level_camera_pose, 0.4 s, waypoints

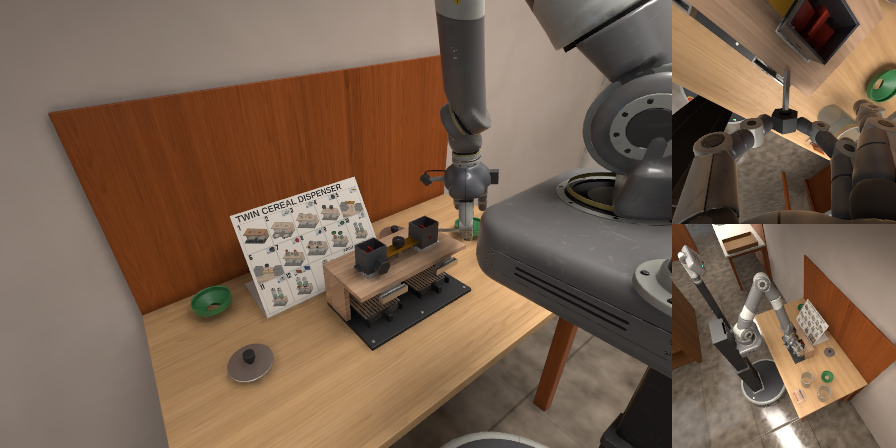R 292 440 747, 15 98 10, 36 -14 92, 29, tips 0 -27 175, 30 99 175, 0 25 177, -30 95 176. Base. Camera 678, -4 48 88, 100 8 0
R573610437515598510536486592029t500500500i500500500m500500500r500500500 B500500500

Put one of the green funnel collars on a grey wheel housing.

R565613433527595518569468565014t500517494m500473490
